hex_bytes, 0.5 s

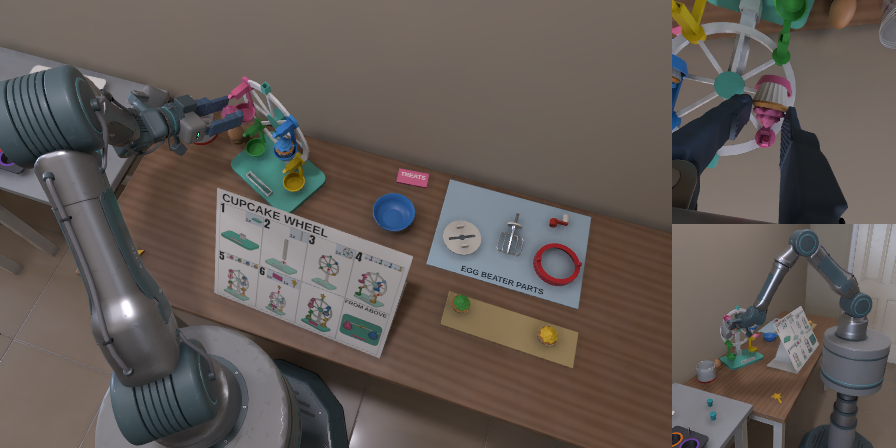R -283 919 744, 59 48 65, -71 -8 70, 40. Base. Camera 1161, -3 90 43, 100 3 0

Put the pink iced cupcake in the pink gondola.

7D57F897C8008008008E5800800800
